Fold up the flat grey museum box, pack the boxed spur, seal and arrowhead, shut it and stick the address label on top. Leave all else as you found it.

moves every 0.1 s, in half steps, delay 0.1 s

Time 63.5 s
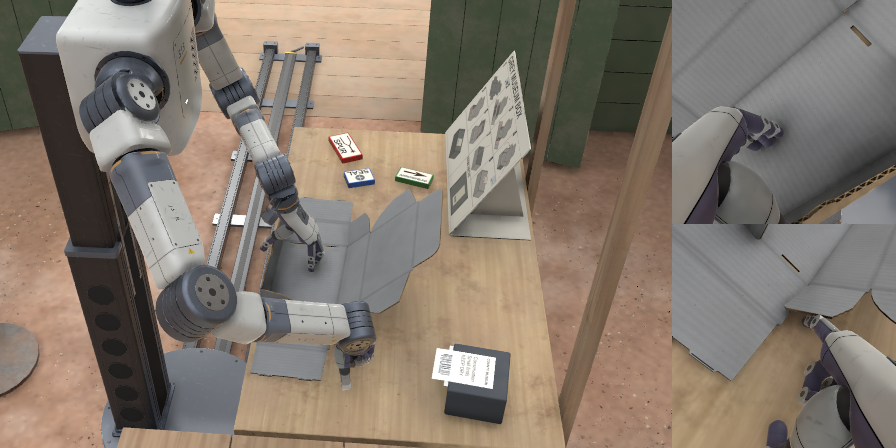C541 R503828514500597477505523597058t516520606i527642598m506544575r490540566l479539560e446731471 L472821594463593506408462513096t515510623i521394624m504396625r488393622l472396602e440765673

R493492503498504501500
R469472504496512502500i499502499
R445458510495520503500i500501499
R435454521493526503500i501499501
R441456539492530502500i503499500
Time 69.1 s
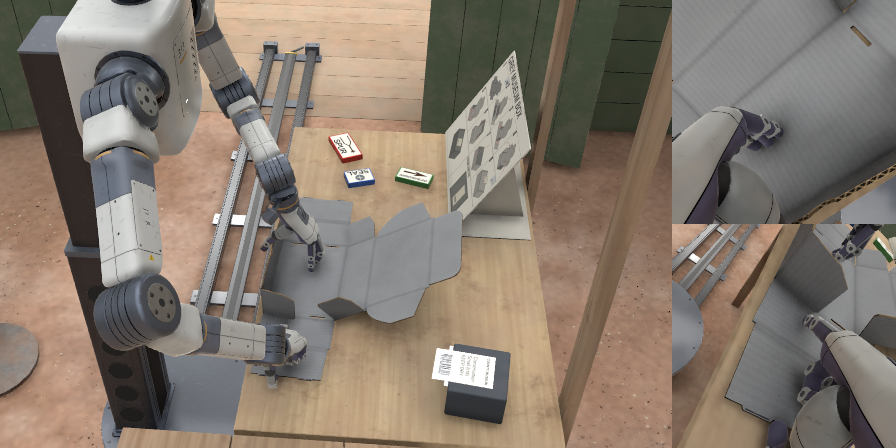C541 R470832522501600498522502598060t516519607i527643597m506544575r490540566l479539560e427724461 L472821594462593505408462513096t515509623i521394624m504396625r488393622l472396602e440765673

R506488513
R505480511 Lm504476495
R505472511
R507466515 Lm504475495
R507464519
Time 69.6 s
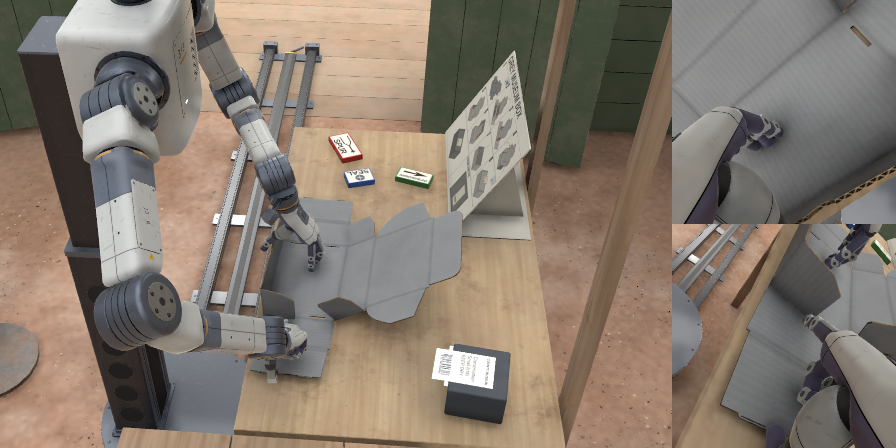C541 R470828523501600498522502598062t516517608i527643597m506544575r490540566l479539560e427721459 L472821593462593506408462513096t515509623i521394624m504396625r488393622l472396602e440765673

R507464525 Lt501499500
R509464529
R510466535
R510470540 Lm505475494
R509476544e517500503
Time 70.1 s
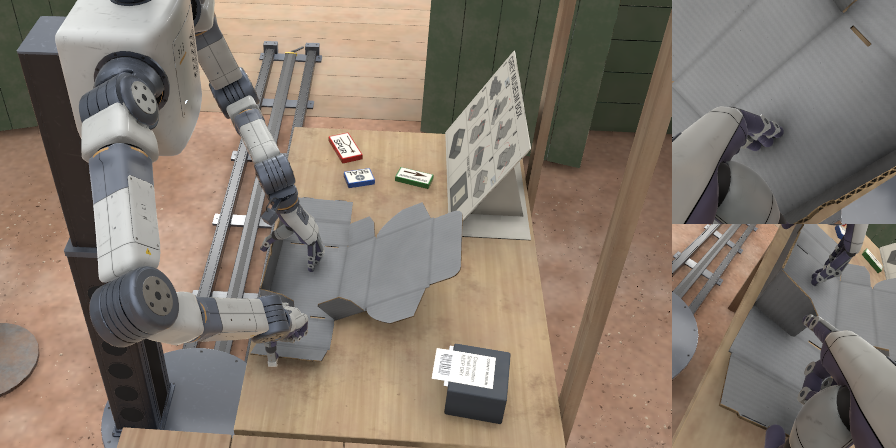C541 R471819527501600497522502598062t516516608i527643597m506544575r490540566l479539560e428717458 L472821593463593506408462512096t516509622i521394624m504396625r488393622l472396602e440765673

R511482548
R510488550
R511494548
R509502533
Lm504476495
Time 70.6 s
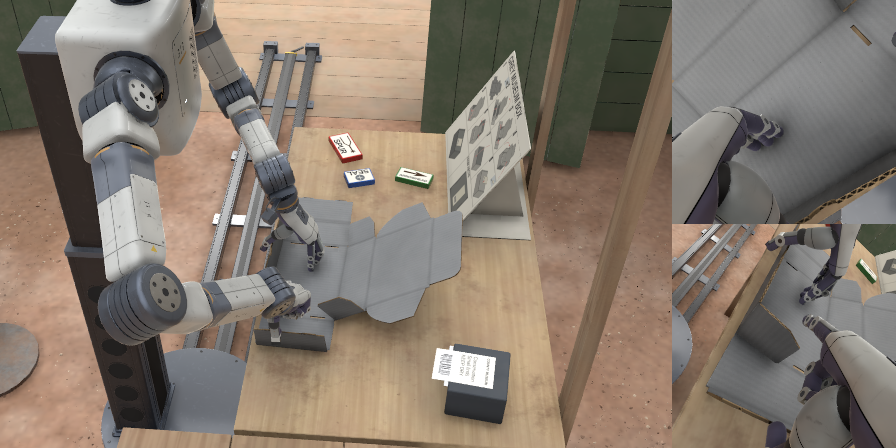C541 R472813537501600497522502598059t517519607i527643597m506544575r490540566l479539560e431719459 L472821594463593505408462512096t516509622i521394624m505396625r488393622l472396602e440765673

hold
hold
Lt499499501m503476495
R500508476499502503500
R495506432497504503500
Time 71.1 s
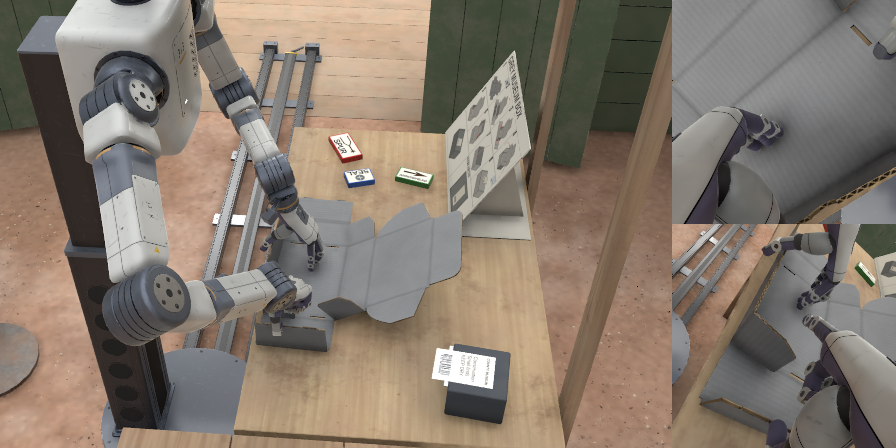C541 R472813538501600498522502598058t517520606i527643597m506544575r490540566l479539560e431719459 L472821594463593506408462512096t516510623i521394624m504396625r488393622l472396602e440765673

R491500396493506503500
R490492379489508505500
R493490380486508504500
R496494378485508505500
R500500381481506507500
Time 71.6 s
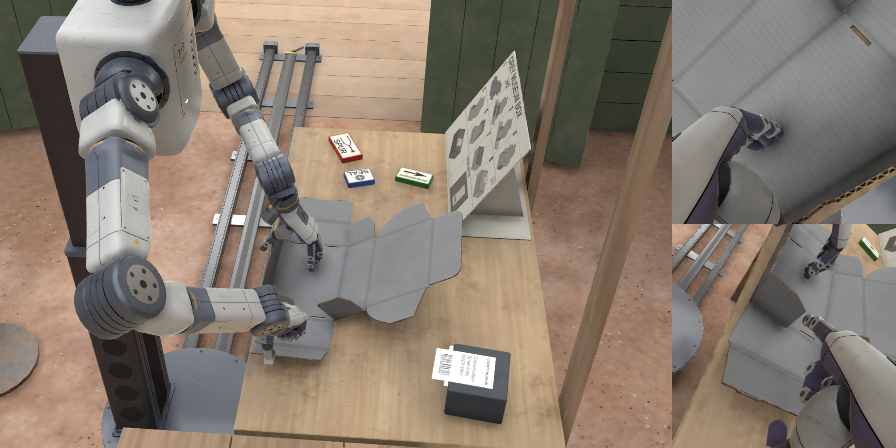C541 R469812513498599490527511596059t516520606i527643597m506544575r490540566l479539560e421706453 L472821594462593505408462513096t515510623i521394624m504396625r488393622l472396602e440765673

R503506384479504507500
R502524395477504508500
R501548418477502508500
R500566458479500507500
R506566499485500505500 Lt499498500
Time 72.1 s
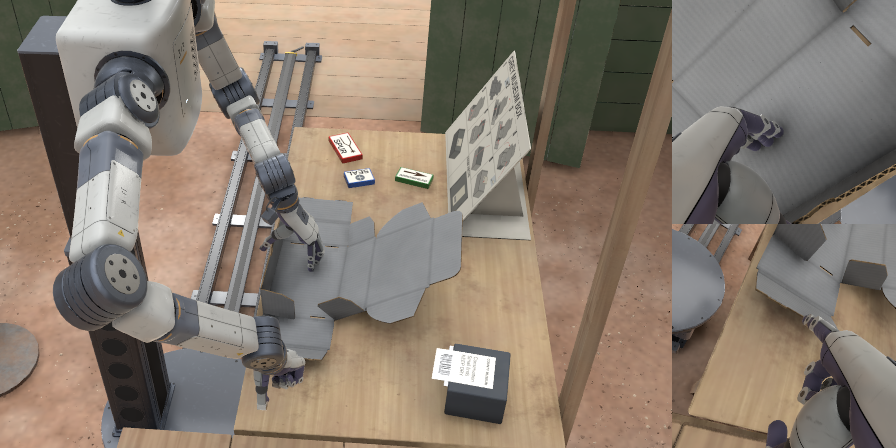C541 R468815490492596475529527592059t516520607i527643597m506544575r490540566l479539560e419703453 L472821594462593505408462513096t515510623i521394624m504396625r488393622l472396602e440765673

R509556533496500502500e534540515
R512542554512500497500
R514528564519500493500 Lt500498501
R512520569519500493500
R513500567515500495500
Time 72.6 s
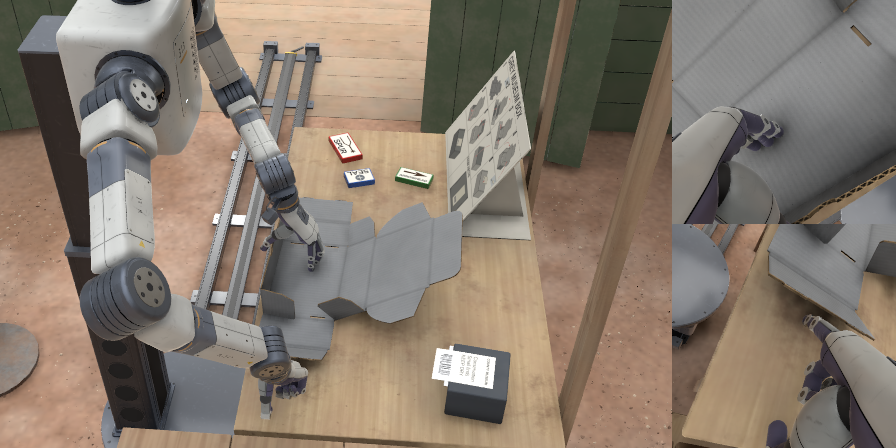C541 R469828499493597476530525592059t516520607i527643597m506544575r490540566l479539560e426714456 L472821594462593505408462513096t515510623i521394624m504396625r488393622l472396602e440765673

R511478561512500497500i500500499
R513458551508500498500i501502497
R512448545506500499500i501503495 Lt500498500
R512448550508500498500i502506492
R513452556510500498500i502509490
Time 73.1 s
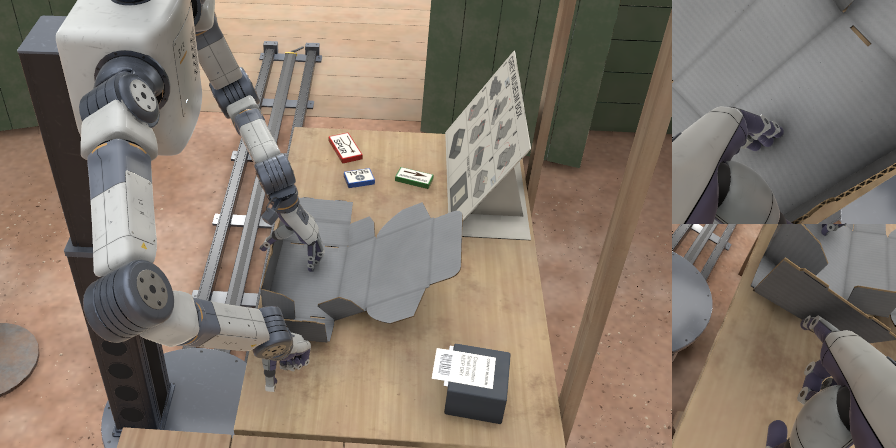C541 R471820511495599484530517594056t516520607i526638602m506544575r490540566l479539560e426712456 L472821593462592506408462512096t515510623i521394624m504396625r488393622l472396602e440765673

R514460564508500498500i502509490 Lt500497501
R516468568506500499500i502506493
R515478555506500499500i501504495
R509490529i500501499
Ri498498503 Lt500497501
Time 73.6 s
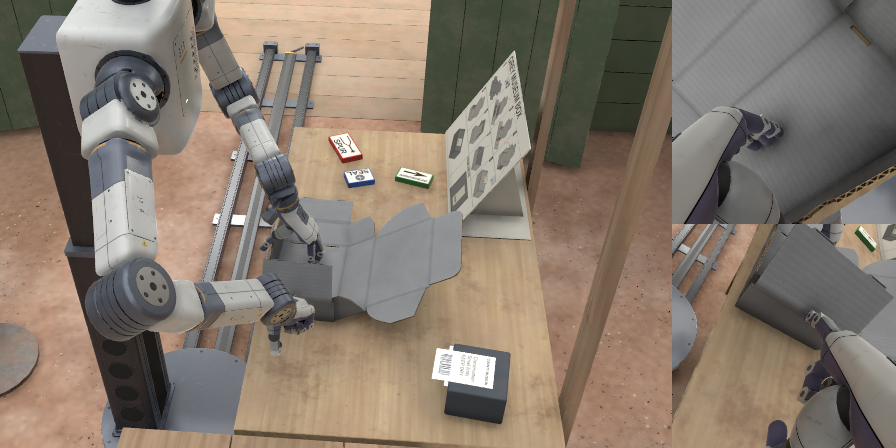C541 R473811525497600490530510595061t516520607i528648592m506544575r490540566l479539560e427713456 L472821594462593505408462513096t515510623i521394624m504396625r488393622l472396602e440765673

Ri497493508
Ri497492510 Lt500498500
Ri497491510
R503508488498500501500i499493507
R501512469495500503500i502501499
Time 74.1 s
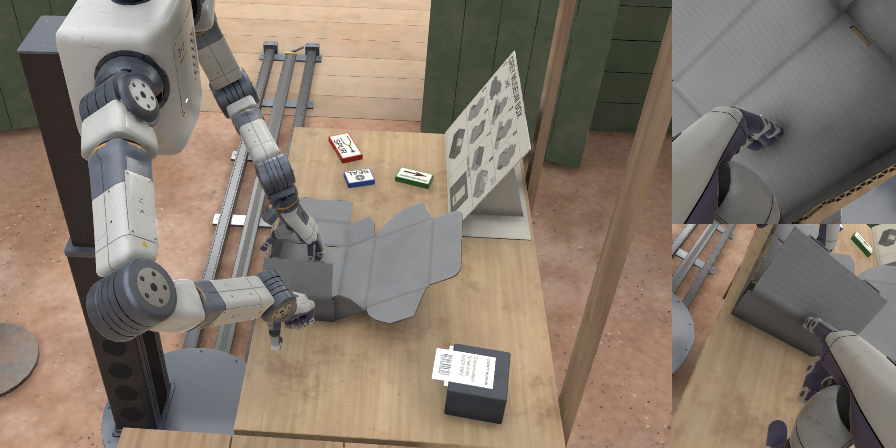C541 R473811526498600491530509595056t516520607i524638603m506544575r490540566l479539560e427713456 L472821594462592505408462513096t515509623i521394624m504396625r488393622l472396602e440765673

R499522450493500503500i504503496 Lt500499500
R497532442491500504500i506504495
R504530452495508509500i507503495
R520520473506524522500i507504494
R540508492514538531500i504506492
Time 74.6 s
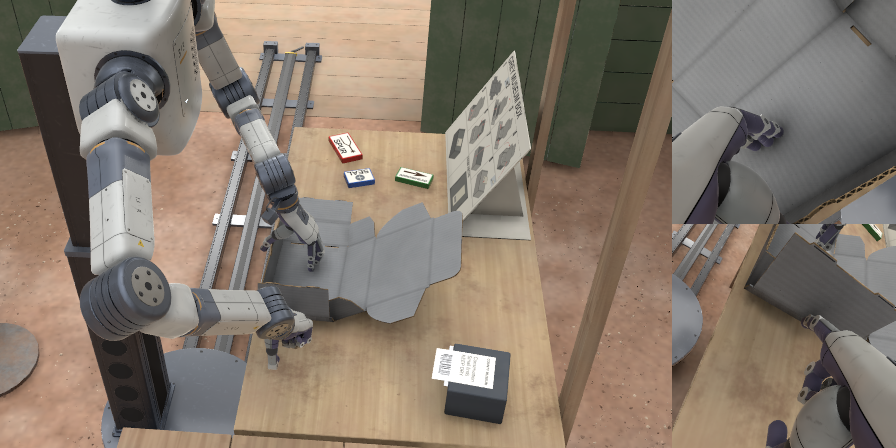C541 R472816515493599488533514593058t516520607i530642598m506544575r490540566l479539560e426712456 L472821594463593506408462513096t516509623i521394624m504396625r488393622l472396602e440765673

R550502499519544535500i498505494
R551500501523546536500i491501499
R546502499524546533500i490497504
R546502499528546531500i490497504e517522512
R543504498530546530500i496497505e513524514
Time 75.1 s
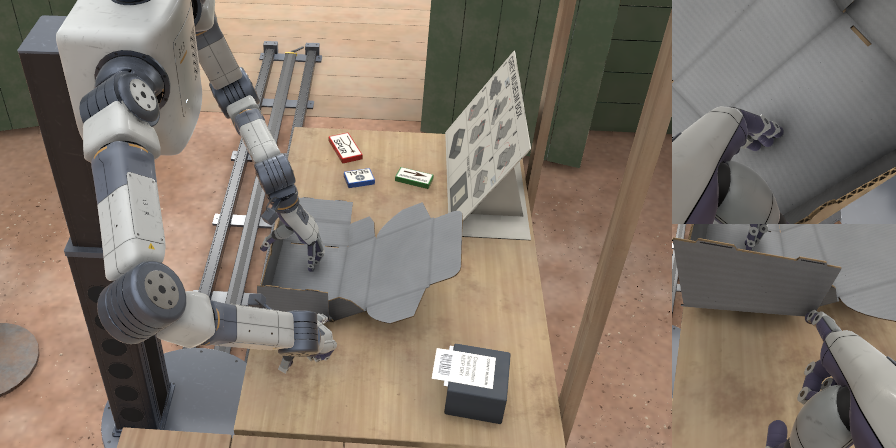C541 R481816516466593513562512578059t516520607i524644595m506544575r490540566l479539560e431718459 L472821594463593505408462513096t516509623i521394624m504396625r488393622l472396602e440765673

R545504497532546527500i502499502e509528514
R540506497533546524500i506500501
R540506497535546523500i505502497
R540506497538546520500
R540506497539546517500i502504495e482548524
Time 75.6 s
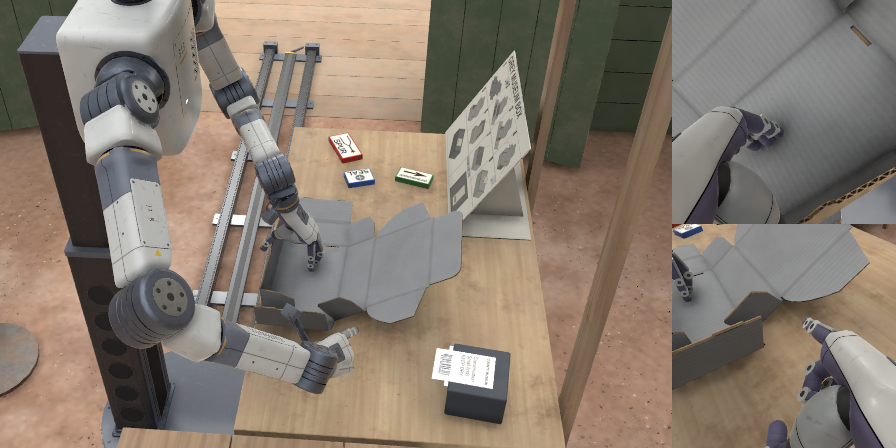C541 R490816517460576552585509553059t516520607i526643598m506544575r490540566l479539560e432726463 L472821594463593505408462513096t516509623i521394624m504396625r488393622l472396602e440765673

R539506498540546515500e473558528 Lm503475494
R536506501541544512500e466564536
R536508501540544510500i500501499e464568541
R536508501541546507500e463570548
R536510501542546505500e462572555
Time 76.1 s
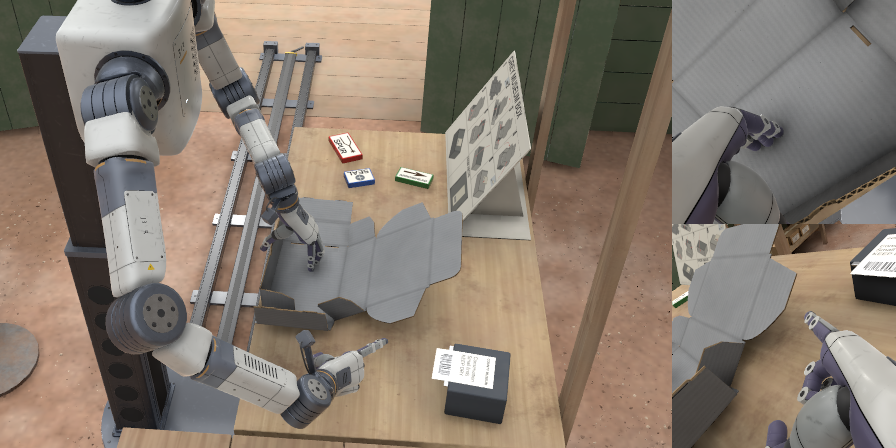C541 R499815519479549584598506521060t516520607i527646594m506544575r490540566l479539560e424741471 L472821594462593505408462513096t516509623i521394624m504396625r488393622l472396602e440765673

R529508500536538501500e467560553
R518506501522522499500
hold
hold
hold
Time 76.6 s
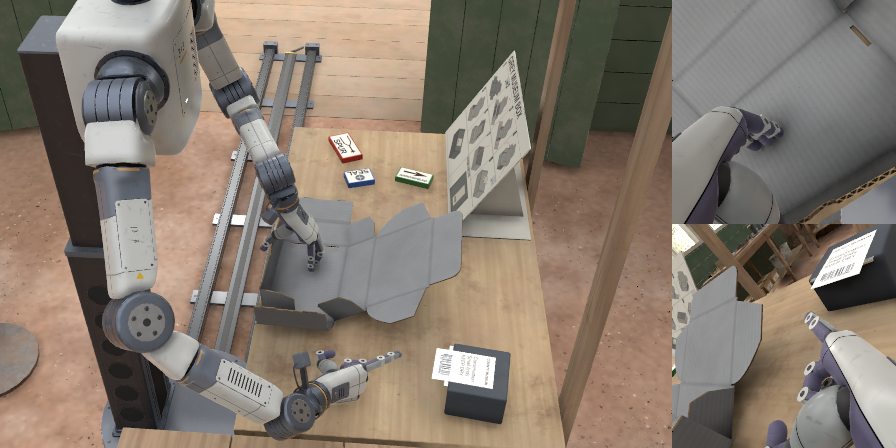C541 R503815519498531595600504500060t516520607i527646594m506544575r490540566l479539560e420749479 L472821594462593505408462513096t516509623i521394624m504396625r488393622l472396602e440765673

Ri500499501
Rt500498506i499493509m500500507r500500502
Rt499489514i497482518m499508527r499499518l501497507
Rt499477517i495473523m498535546r498512543l500503530
Rt499472511i495472520m498558542r495548553l496530547
Rm499554523r498562537l492561536
Ri499485507m500527505l494559514
